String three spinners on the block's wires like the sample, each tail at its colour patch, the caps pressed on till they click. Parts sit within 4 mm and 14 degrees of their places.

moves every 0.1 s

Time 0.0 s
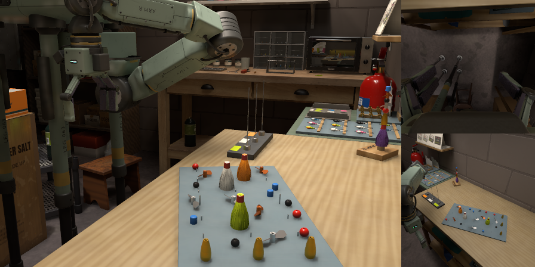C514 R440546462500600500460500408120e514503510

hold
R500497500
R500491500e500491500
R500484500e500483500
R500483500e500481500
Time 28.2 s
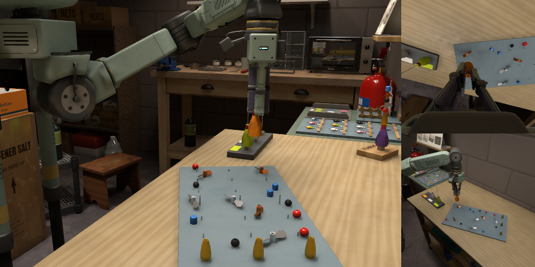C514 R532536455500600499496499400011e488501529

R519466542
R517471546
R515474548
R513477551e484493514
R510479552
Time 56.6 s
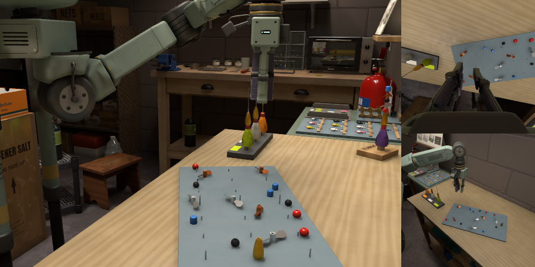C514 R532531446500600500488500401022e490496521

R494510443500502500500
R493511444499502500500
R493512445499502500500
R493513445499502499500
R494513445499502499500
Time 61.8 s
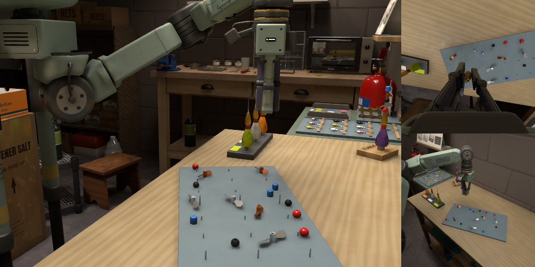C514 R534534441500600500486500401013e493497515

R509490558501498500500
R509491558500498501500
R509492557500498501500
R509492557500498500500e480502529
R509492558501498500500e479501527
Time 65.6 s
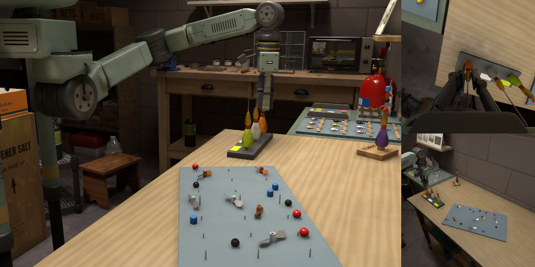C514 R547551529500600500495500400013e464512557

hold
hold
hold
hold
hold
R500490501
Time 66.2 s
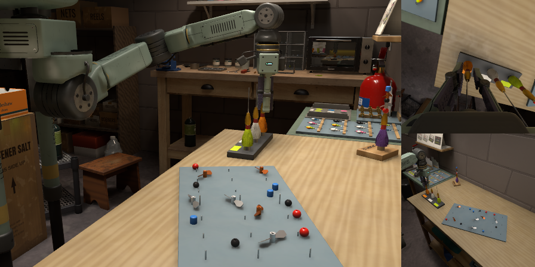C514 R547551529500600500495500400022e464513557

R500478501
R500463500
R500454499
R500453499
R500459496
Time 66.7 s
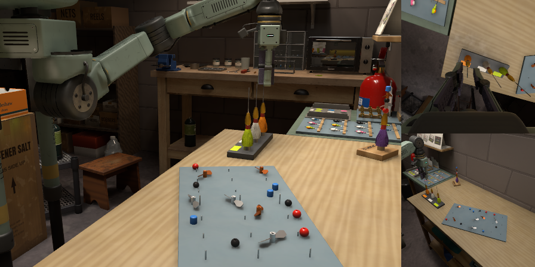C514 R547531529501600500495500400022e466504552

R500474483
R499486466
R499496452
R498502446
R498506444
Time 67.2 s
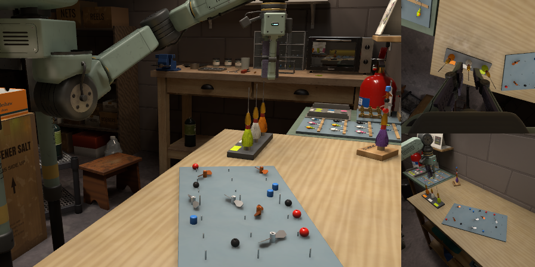C514 R547526508501600501495501400022e471499546

R498508445
R498510443e517496482
R498511444e518496480
R498512444e519498479
R498512444e520500478
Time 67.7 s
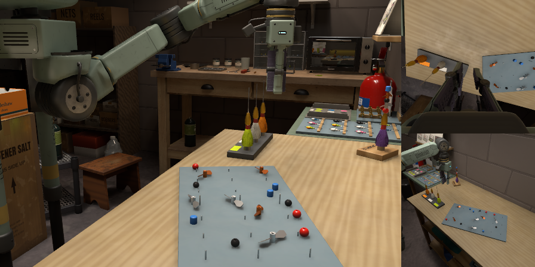C514 R546532479500600501495501400022e480498537

R498513445e520500476
R498513446
R498514445
R498515445
R498516446
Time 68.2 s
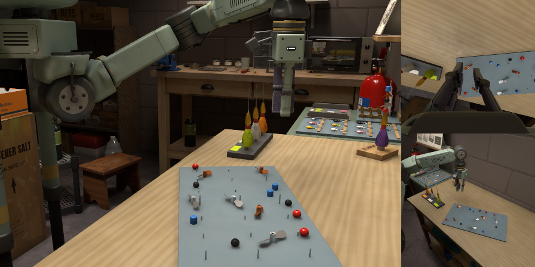C514 R545539450500600501495501400022e491498522

R499516447
R499517447
R498518446499500500500
R498520447
R498520448e513506460
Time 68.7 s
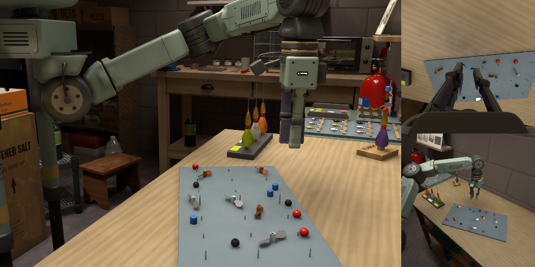C514 R544549423500600500496500400022e500502503

R498522448
R498524450
R499526457
R499524467
R499520480
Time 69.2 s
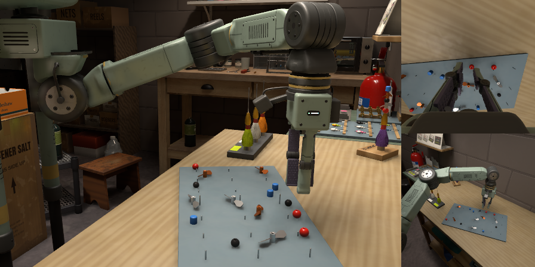C514 R543560402500600500495500400022e505507483

R500515491
R501508498
hold
hold
hold
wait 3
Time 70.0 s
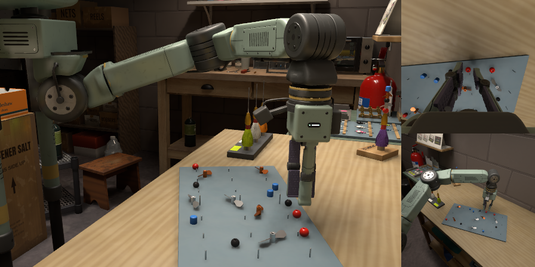C514 R543564400500600500495500400022e506509482

R500509500
R500517500
R500518500
R500513500500500500478
R500508500
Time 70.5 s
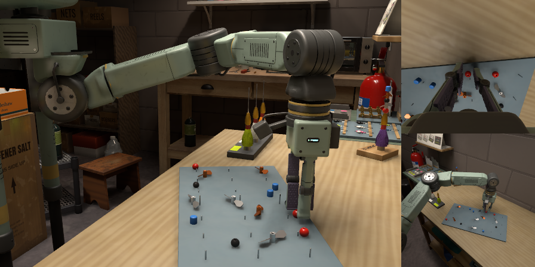C514 R543570400500600500496500400022e507512482

hold
hold
hold
R500500500
hold
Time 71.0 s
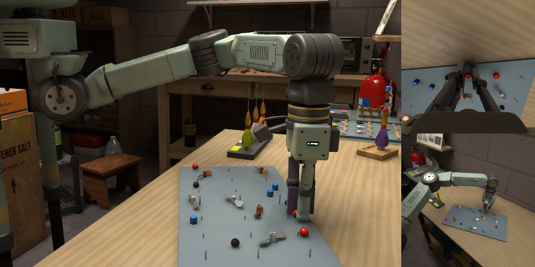C514 R543571400500600500496500400013e507513483

hold
R500491501
R499480505
R498468515
R497463527
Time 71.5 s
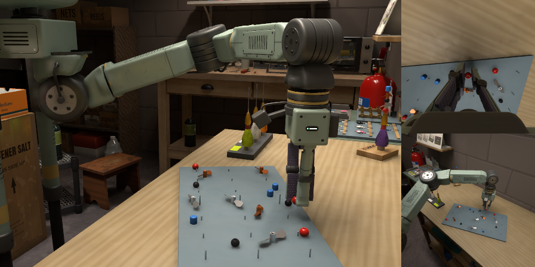C514 R543564402501600500496500400013e506509485

R496464537
R495466544
R494470548
R494473549501500501500e483484539
R494475551
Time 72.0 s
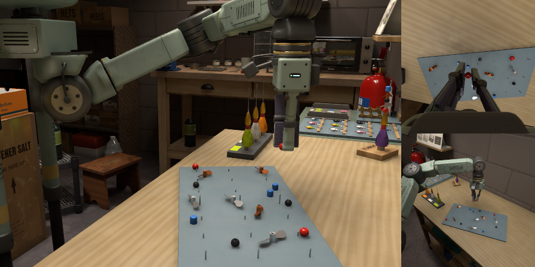C514 R540547424501600499496499400013e499500504

R494477551
R495479553
R494480553
R494481553
R494482553
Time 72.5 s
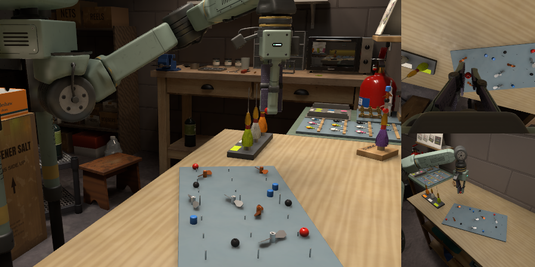C514 R537537448501600499496499400013e488496524

R494483555e474496533
R494485555e473497531
R494486555
R494487553
R495490548
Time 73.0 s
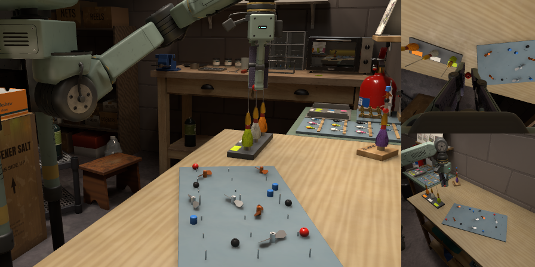C514 R534528479500600499496499400013e475496541

R495494541
R497499528
R498503517
R500503507
hold
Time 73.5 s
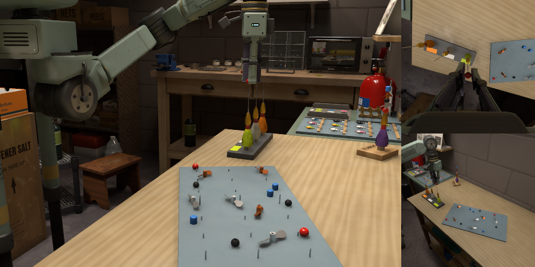C514 R532527492500600500496500400013e468499547

hold
R500501499
hold
hold
hold
R500503500
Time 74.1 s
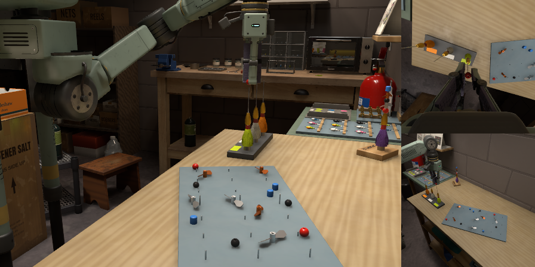C514 R532527492500600500496500400013e469499547

R500507501
R500510501
R500511500
R499517500
R499523500e498508506
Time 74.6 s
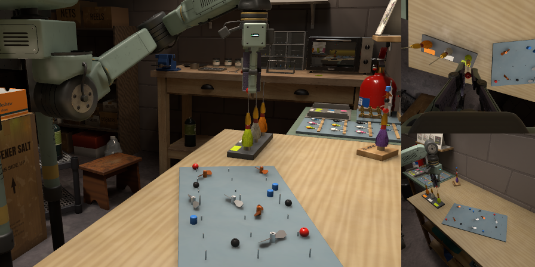C514 R532534492500600500496500400013e469501549

R500527500e498510507
R500527500
R500521500
R500514500500500500510
R500507500500500500509
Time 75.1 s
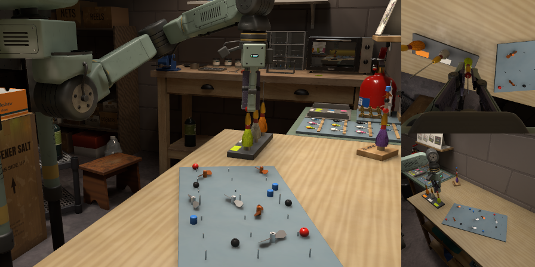C514 R532545492500600500496500400016e468506552

hold
hold
hold
hold
R500489500
R500477500
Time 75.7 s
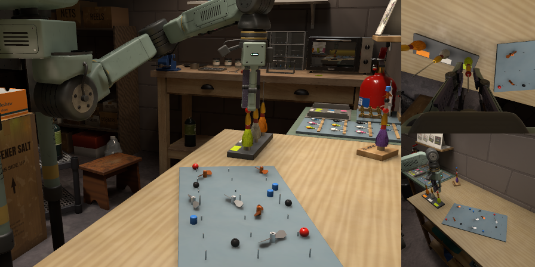C514 R532542492500600500496500400022e468506551

R499464500
R498459498500499500500
R493465492500494500500
R484477484500489500500
R473495474500486500500e490483497
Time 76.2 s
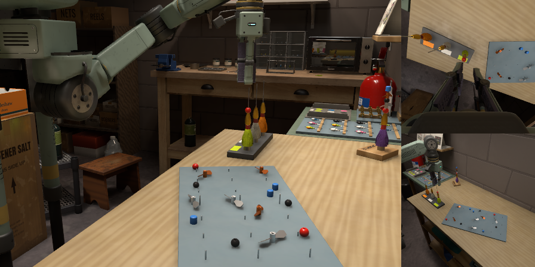C514 R528526488500600500506500400022e467497547

R465508466500485500500e488485498
R461519462500484501500e497497500
R461526462500484501500e505507501
R465532465499484501500e511514502
R467537468499484500500e513516501
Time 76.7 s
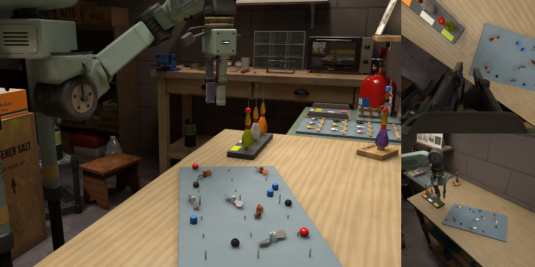C514 R511536471500600501531501405022e467496547

R471543472499484500500e517521500
R477546477499484501500e518523500
R483547483499484501500e514518500
R489542489499485500500
R495530495499489500500
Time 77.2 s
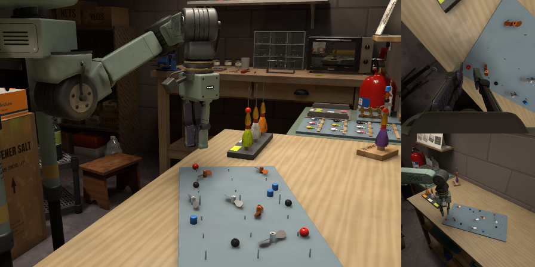C514 R499560460500600500558500419022e474504546

R498519499499494500500
R500509500
R500504500500499500500
hold
hold
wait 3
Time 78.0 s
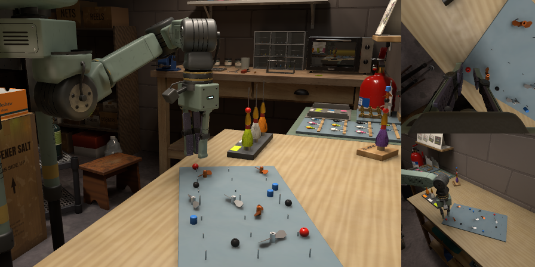C514 R499564460500600500561500421022e474505547

R500508500
R500516500
R500518500
R500513500500500500478
R500507500
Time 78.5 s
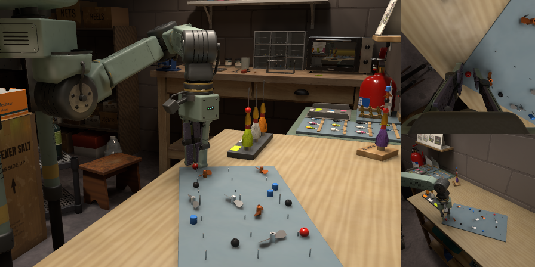C514 R499570460500600500561500421022e475507547

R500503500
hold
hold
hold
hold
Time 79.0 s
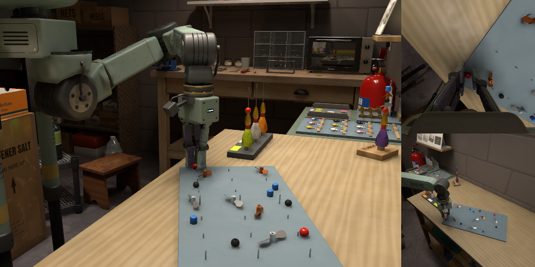C514 R499571460500600500561500421014e475508547

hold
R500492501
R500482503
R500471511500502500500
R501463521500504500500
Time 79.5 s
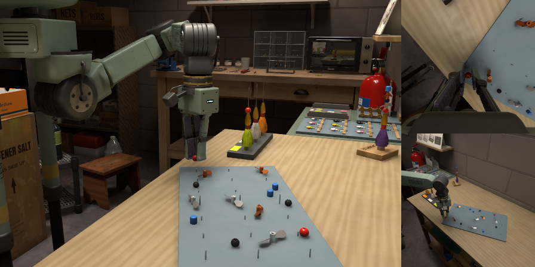C514 R499566461500600500561500421013e473506548

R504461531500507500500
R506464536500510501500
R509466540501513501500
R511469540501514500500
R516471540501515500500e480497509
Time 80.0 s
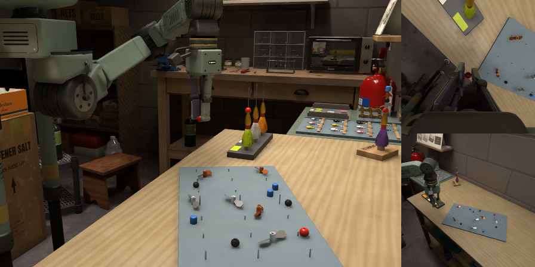C514 R503546480500600499545499411014e461508557

R520472540501516500500e479490506
R525473538501515500500e487490502
R529475536501515500500e492487498
R535477534501515500500e500488495
R538479531501515499500e511494492
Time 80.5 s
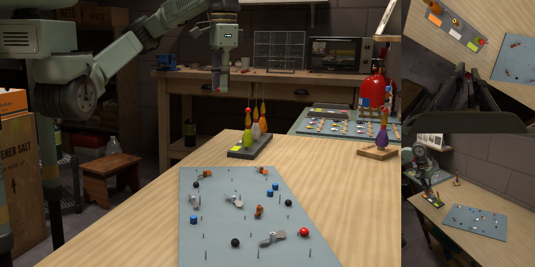C514 R516532499499600499519500402013e455503558

R542482526501514499500e520500490
R544486522501514499500e524500487
R540492516501511499500
R535496512501508499500
R523502507501504499500
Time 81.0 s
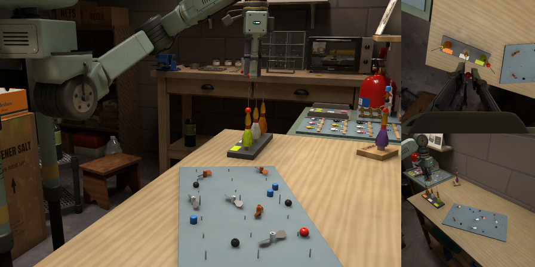C514 R536525510499600500497500400013e467503551

R513506503
R506506501
hold
hold
hold
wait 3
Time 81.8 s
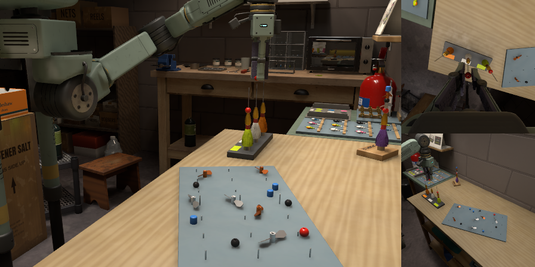C514 R540527511500600500496500400013e468504551

R500503500
R500506500
R500508500
R500508500
R500511500e495498502
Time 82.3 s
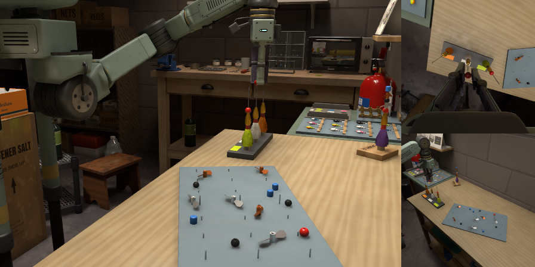C514 R540530511500600500496500400013e468506552

R500514500e492493502
R500519500e492498504
R500523500499501500500e496507506
R500524500
R500522500
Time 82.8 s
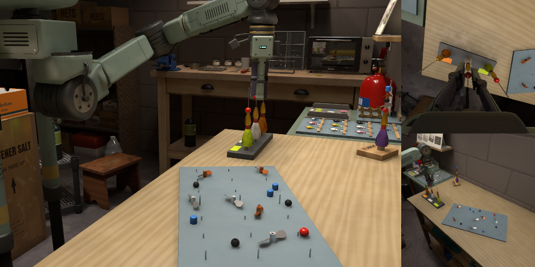C514 R540541511500600500495500400013e465507554

R500516500
R500511500500500500510
R500505500500500500509
R500502500
hold
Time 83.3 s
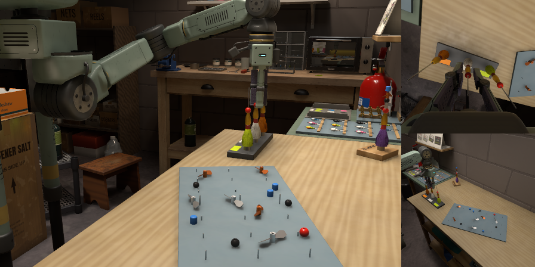C514 R540545511500600500495500400023e465509555

hold
hold
R500489500
R500477500
R500465500
R500460499
